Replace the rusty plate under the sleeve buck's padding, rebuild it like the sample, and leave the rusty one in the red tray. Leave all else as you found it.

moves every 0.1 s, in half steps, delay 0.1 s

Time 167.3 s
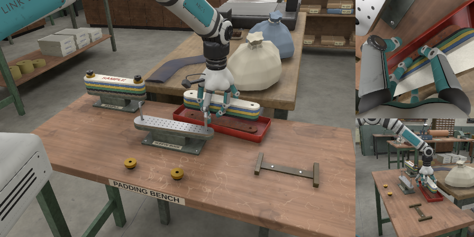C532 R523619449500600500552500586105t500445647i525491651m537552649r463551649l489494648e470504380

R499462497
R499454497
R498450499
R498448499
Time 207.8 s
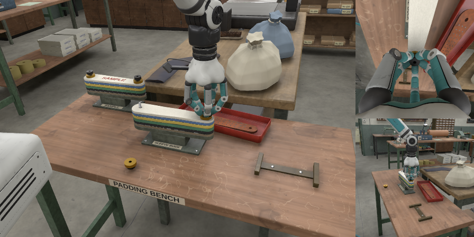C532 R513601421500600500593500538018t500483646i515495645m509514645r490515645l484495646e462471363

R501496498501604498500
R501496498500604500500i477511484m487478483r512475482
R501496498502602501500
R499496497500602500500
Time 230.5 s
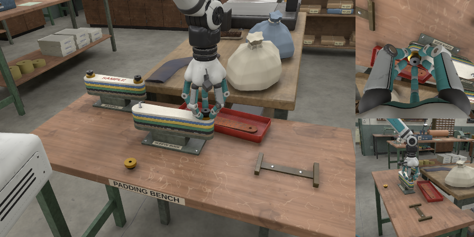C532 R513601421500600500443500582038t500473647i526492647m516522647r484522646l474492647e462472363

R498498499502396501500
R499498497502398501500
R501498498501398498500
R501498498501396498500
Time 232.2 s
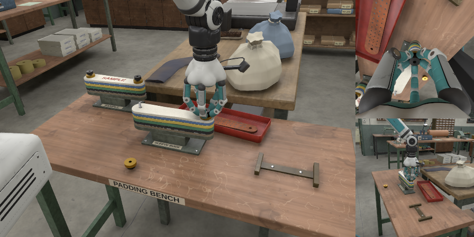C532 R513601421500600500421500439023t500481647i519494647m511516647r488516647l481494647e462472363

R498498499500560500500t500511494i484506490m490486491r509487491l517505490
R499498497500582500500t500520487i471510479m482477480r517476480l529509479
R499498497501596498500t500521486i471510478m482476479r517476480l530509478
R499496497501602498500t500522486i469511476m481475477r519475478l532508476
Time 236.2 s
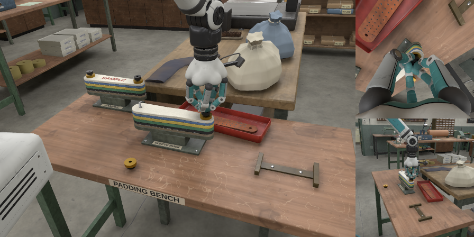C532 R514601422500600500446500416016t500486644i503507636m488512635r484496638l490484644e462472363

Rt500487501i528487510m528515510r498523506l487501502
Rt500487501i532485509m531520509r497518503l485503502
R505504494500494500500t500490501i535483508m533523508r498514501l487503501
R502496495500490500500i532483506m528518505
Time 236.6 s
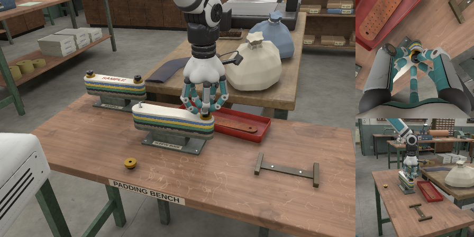C532 R513600421500600500446500416042t500470646i526494645m514524645r481522646l475487646e462471363

R499472497500484500500i504496501m505502501l495501500
R491454496500474500500i492503499m494494500
R477456492500456500500i488506499
R458472485500432500500m494495499
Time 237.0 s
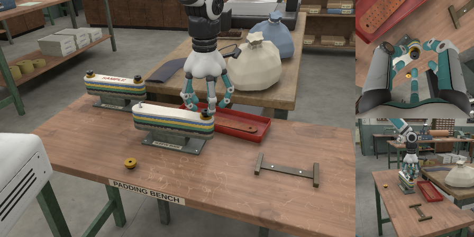C532 R512594421500600500461500408056t500466647i538487647m524531647r480527647l468489647e460469361

R441492480500412500500
R427502476500396500500
R420504473500388500500
R418504472500386500500
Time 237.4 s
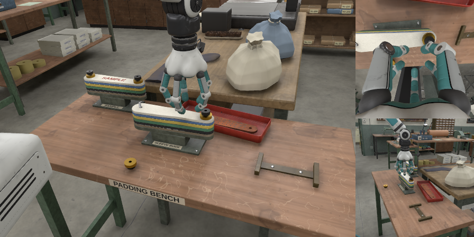C532 R499593416500600500528500404052t500466647i533489647m521528647r480527647l468489647e454462358

R420504473500384500500
R420504473500384500500
R422510473500384500500
R424520474499384502500
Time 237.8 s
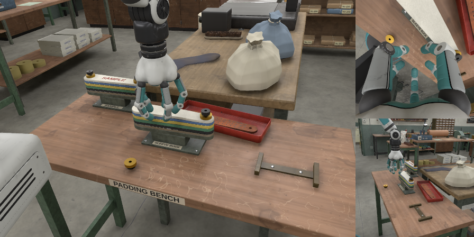C532 R484594411501600500586500450052t500466647i533489647m520528647r480527647l468489647e445456354

R428536474499386502500
R434556477500386500500
R442570478500394500500
R453572483500410500500
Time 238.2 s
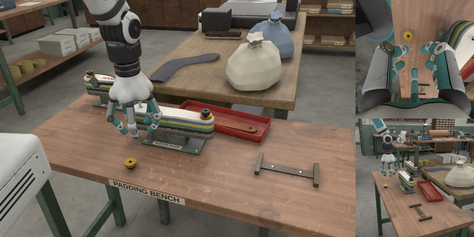C532 R466604406501600500591499542052t500466647i533489647m520528647r480527647l468489647e441455356

R466562487500430500500
R480542491499454502500
R490522493499474502500
R495506496
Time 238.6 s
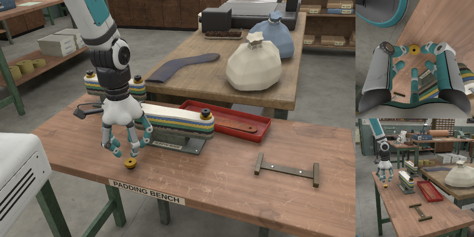C532 R460616404500600500563500578052t500466647i533490647m520528647r480527647l468489647e441461364

hold
R501498498
hold
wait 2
R503498499
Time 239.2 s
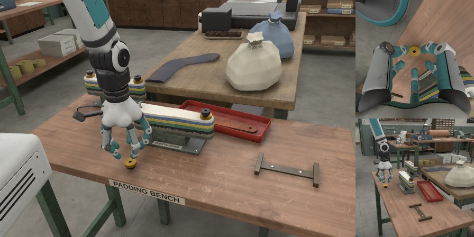C532 R459616403500600500561500579052t500466647i533490647m520528647r480527647l468489647e442461364

hold
hold
hold
R499506497t500503500i497501500m498498500r502498500l502501500
R499516497t500506498i493502498m495494498r505494498l507503498
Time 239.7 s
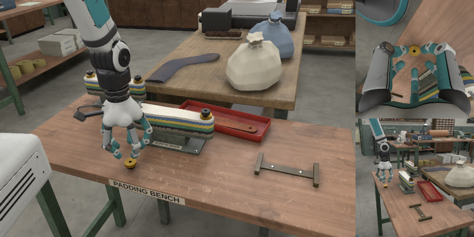C532 R460616404500600500561500579052t500466647i533490647m520528647r480527647l468489647e442461364

R500528496t500502500i499500500m499499500r501499500l501501500
R500538496i499500500m500499500r501500500l501500500
R502536496m501501501r499501501
R501528498
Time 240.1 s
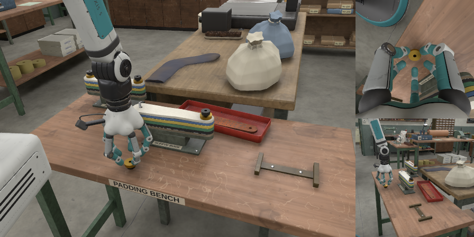C532 R460623403500600499561501579046t500469647i530490646m518525646r482525646l471491646e444465368

R501520498
R499512497
R499506497
hold
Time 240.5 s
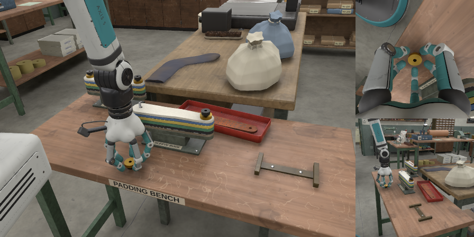C532 R460628403500600500561500579047t500469647i530490646m519525647r481525647l471490646e445469372

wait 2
R501498498t500504500i497501500m498497500r502497500l503501500
Rt500508500i494502500m496494500r504494500l506502500
R501498498500498500500t500511500i491503500m494492500r506492500l509503500
Rt500506500i496501500m497496500r503496500l504502500
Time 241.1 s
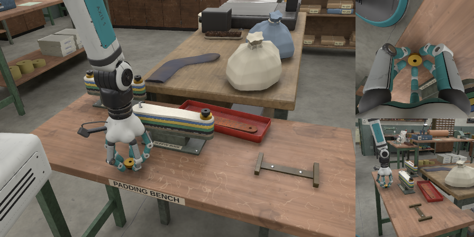C532 R460628403500600500561500579044t500471647i529491646m518524647r482524647l472491646e445469372

Rt500505500i495502500m496496500r504496500l505502500
Rt500502499i499500500m498498499r502498499l501500500
Rt500506497i493502497m495493496r505493496l506502497
R501498498t500510495i488504494m492489493r508489493l511503494
R501490498t500512494i485505492m490487492r510487492l514504493
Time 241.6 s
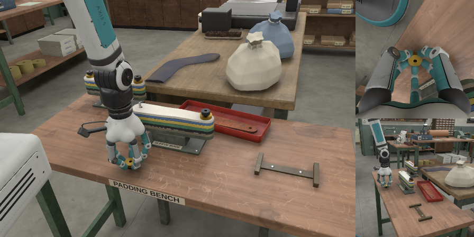C532 R460628403500600500560500580029t500479647i522493647m514518647r486518647l479493646e445469372

R501476498m491488492l512504493
R500456500i487505493l512504494
R501436503
R501418512l512503494
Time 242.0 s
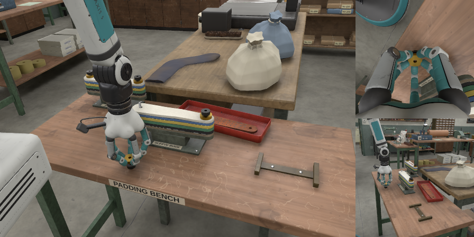C532 R460623403500600500560500580027t500480647i521493646m513518646r487517646l480494645e444466369

R502408521500502500500
R505404528
R506408536
R509424548
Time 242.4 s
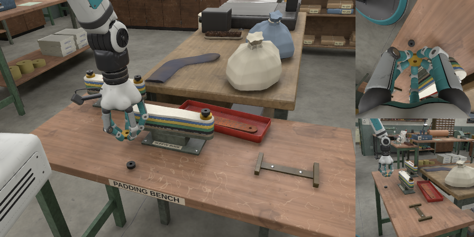C532 R460604407500600500561500579027t500480647i521493646m513518646r487517646l480494645e438455357

R511444562
R513468578
R514488590
R515500588
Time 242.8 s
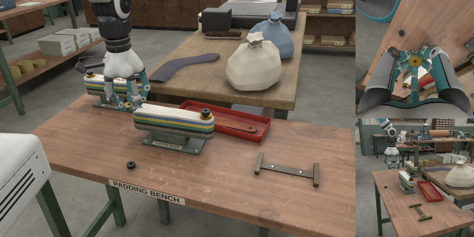C532 R462592418500600500561500579027t500480647i521493646m513518646r487517646l480494645e436454357

R513504578
R510512555i488506493r510488492l511502494
R507522534
R503526512
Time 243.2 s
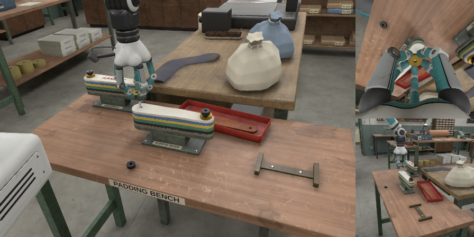C532 R465593438500600499561501579027t500480647i521493646m513518646r487517646l480494645e438462367

R501522503
R501512498
hold
hold
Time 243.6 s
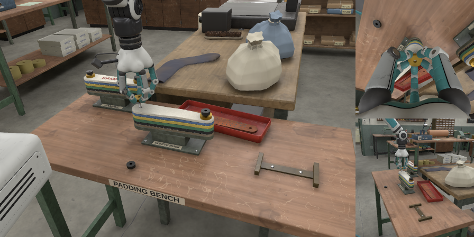C532 R465598440500600500561500579027t500480647i521493646m513518646r486517646l480494645e439465370

hold
R500500496
R500504496
R499508497
R499512497
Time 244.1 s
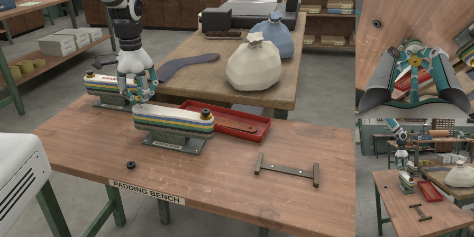C532 R465599440500600500561500579027t500480647i521493646m513518646r486517646l480494645e439466370

R499512497
R501512498
R501512498
R501512498
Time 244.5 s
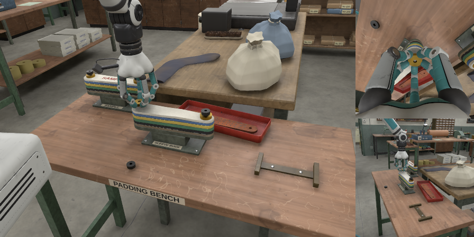C532 R465601440500600500561500579027t500480647i521493646m513518646r486517646l480494645e440467372

R501508498t500511494i488506493m492487493r511489492l511503495
R501504498
hold
hold
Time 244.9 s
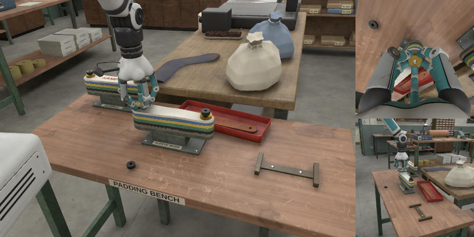C532 R465603440500600500561500579027t500480646i521493646m513518646r487518646l480494645e440468373

R499500497t500508496i491505495m493490494r508491494l508502496
Rt500503499i497502499m498497499r503497499l503500499
R499500497500498500500t500499500i501500500m501500500r499500500l499500500
hold
Rt500499500m500501500r500501500l499500500
R501498498500498500500i501500500m501501500r500501500
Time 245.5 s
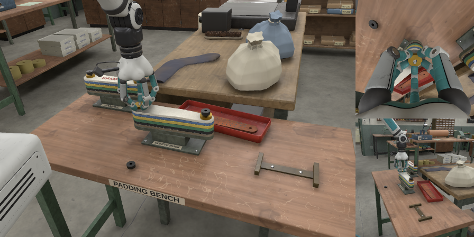C532 R465603440500600500561500580030t500478647i522492646m514519647r486519647l479494646e440468373

R502490496500496500500t500497500i503499500m502503500r498503500l497499500
R502476496500492500500t500491500i507498500m504506500r496506500l493497500
R501456498500486500500t500489500i510497500m506508500r494508500l490496501
R500444496500474500500t500491500m504506500r496506500
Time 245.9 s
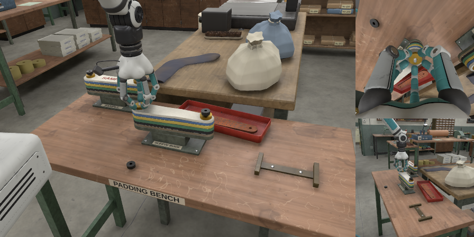C532 R465602440500600500559500581034t500477647i524492646m515520647r485520647l477493646e440467372

R498456481500450500500i504499501
R496474465500428500500i501500500
R495490454500410500500
R493500448500400500500
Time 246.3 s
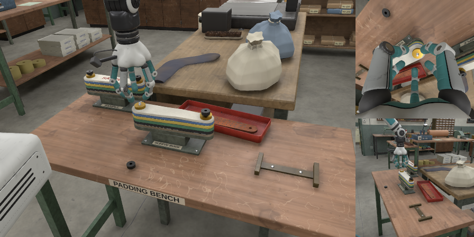C532 R465593436500600500526500597051t500466647i532489647m520527647r480527647l468490647e438461366

R492504446500396500500
R492506446500396500500
R494506447500396500500
R493508448498396499500
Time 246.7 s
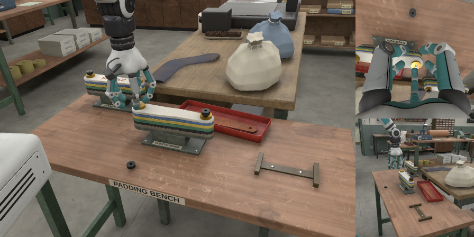C532 R463593425500600501452500588051t500466647i532490646m520527647r480527647l468490647e437457360

R493512448498396499500
R493522448500396500500
R494536451500396500500
R495556454500398500500
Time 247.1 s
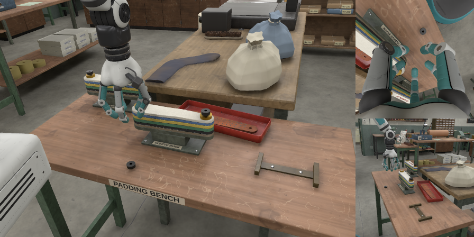C532 R461597414500600500404500529052t500466647i532490646m520527647r480527647l468490647e436454356

R495572458500402500500
R496576465500414500500
R496570474500430500500
R498552481500452500500
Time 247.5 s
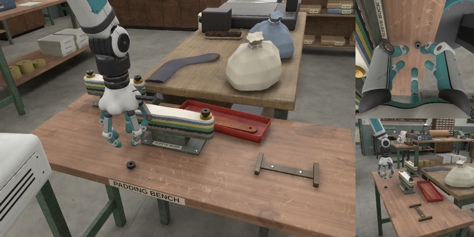C532 R460611406500600500409500459052t500466647i532490646m520527647r480527647l468490647e440459362

R499530488501472498500
R499512493501488498500
hold
hold
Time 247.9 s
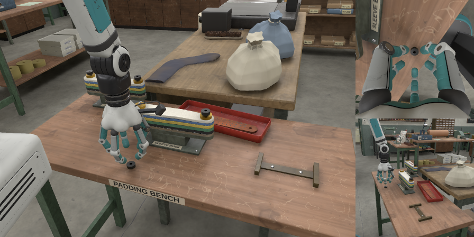C532 R460619403500600500422500438052t500466647i532490646m520527647r480527647l468490647e442463366

Rl501500500
R500504500t500504500i497501500m498497500r502497500l504501500
R502514501t500505500i496501500m497496500r503496500l505502500
R503528499t500505500m497496500r503496500l505502500
R501538498t500504500i496501500m497497500r503497500
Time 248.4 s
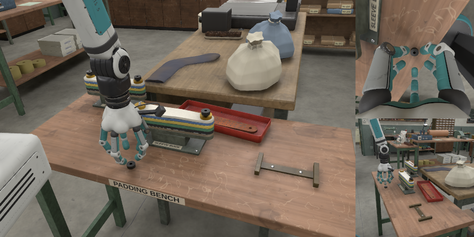C532 R460620403500600500421500438049t500468647i531490646m519526647r481526647l470490647e443464367

R500536500t500505498i494502498m496494497r504494497l507502497
R500528500t500501500i500500501m499499500r501499500l501500500
R501520498t500502499i498501499m499498499r501498499l503501499
R499512497t500499501i501500501m501501501r499502501l498499501
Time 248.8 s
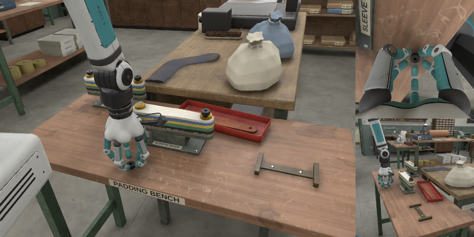C532 R460628404500600500421500438036t500474646i525492646m515521645r485521645l476492646e445470372

R501506498m501501501
Ri500500501
R501498498
hold
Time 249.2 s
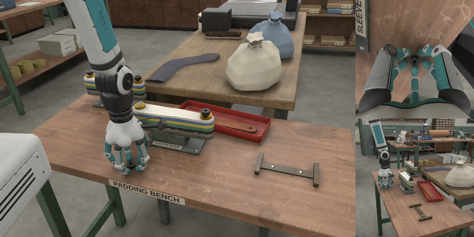C532 R460630403500600500421500438038t500473646i526492646m516522646r484522646l475492646e446471374

Rt500502500i498501500m499499500r500499500l501501500
Rt500505500i495502500m497496500r502497500l504502500
R501498498500498500500t500508500i492503500m495493500r504494500l508503500
Rt500506500i495502500m494492500r506492500l510503500
Rt500505500i494502500m497495500r503497500l505501500
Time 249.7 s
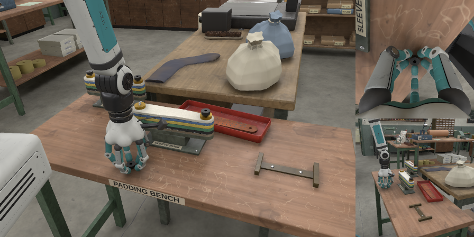C532 R460630403500600500422500438028t500479647i521494647m513518647r487518646l479493647e446471373

Rt500505500i495501500m497496500r503496500l505501500
Rt500502499i496501498m496496498r502497499l504502498
R499500497500498500500t500507495i489503493m491489492r507490494l512505493
R499498497t500510493i486504490m489486489r509488491l516506490
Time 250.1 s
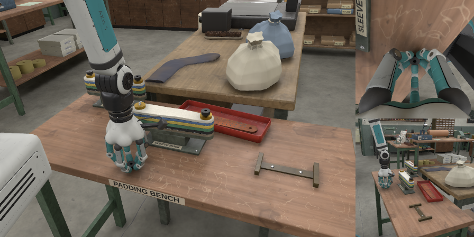C532 R460630403500600500422500437021t500482647i517495647m511515648r489515647l482494647e446471373

R501490498t500509495i487504492m490487490
R500476500500498500500m490488491
R500456500500496500500i488503494m490488492
R500434500500494500500r508490493
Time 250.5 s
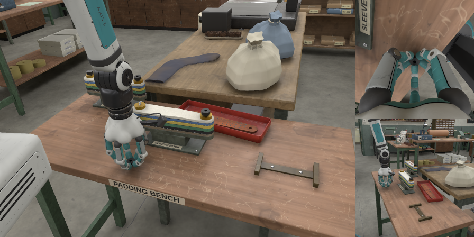C532 R460627404500600500423500436019t500483646i516495645m511514646r490514646l484494646e445469372

R502416510500492500500
R503406521500488500500
R505402527499484502500t500510495i485504492m488487490r509488492l516507490
R506404531499482502500t500511494i484505491m487485489r510486491l518508489
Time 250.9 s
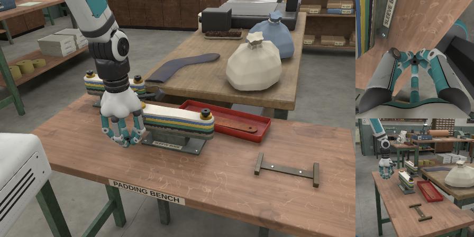C532 R460609407501600500428501430019t500483646i517495646m511514646r490514645l484494646e440459362

R508416541500482500500t500513493i482505489m486484487r511485489l520509487
R508434554500482500500
R511460573500482500500t500510495i485504492m487486490r509487491l517508490
R513482587500482500500t500508496i488503494m489489492r508489493l514507492
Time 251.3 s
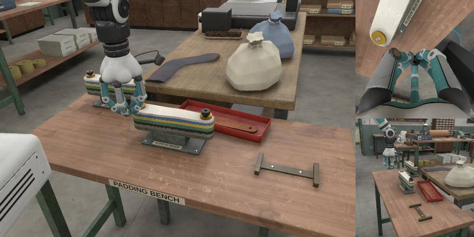C532 R462592417500600500438500421019t500483645i516495646m511514646r490514646l484494646e435453354

R516496591500482500500
R515502584500484500500
R509512561502488501500
R506520540502492501500
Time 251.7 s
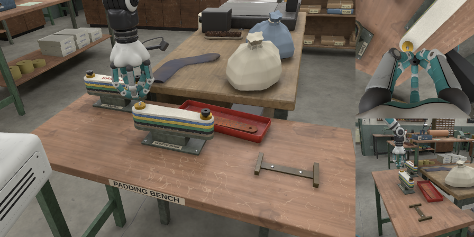C532 R465592436500600499449500414019t500483646i517495646m511514646r490514646l484494646e437460364

R503524517t500509495i487503493m488488491r509489492l515508491
R503522503i488502493m489489491r508489492l514507491
R501512498
Rt500508496r508489493
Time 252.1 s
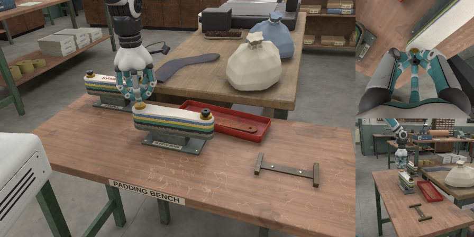C532 R465597440500600500451500413019t500483646i516495646m511514646r490514646l484494646e439465370

hold
hold
R501502498
R501506498
R501510498
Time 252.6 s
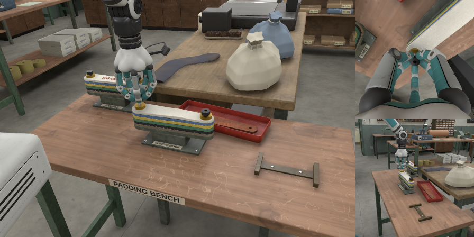C532 R465597440500600500451500413019t500483646i516495645m511514646r490514646l484494646e439465370

R501510498
R501508498
R501506498
R501504498
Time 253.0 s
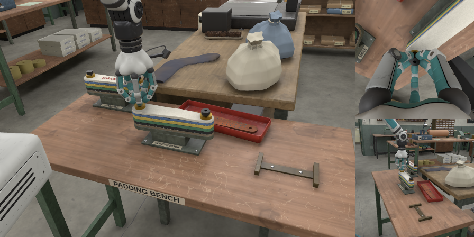C532 R465600440500600500451500413019t500483646i516495645m511514646r490514646l484494646e439466371

hold
Rt500510495i486503493m487488491r510487491l516509490
Rt500511494i485503492m486486489r511485490l518509489
Rt500515491i480505487m483482484r514481485l522511484
R501500498500502500500t500517489i476506484m481478481r516478482l526511481
R499500497500508500500m480478480r516478481l527512480
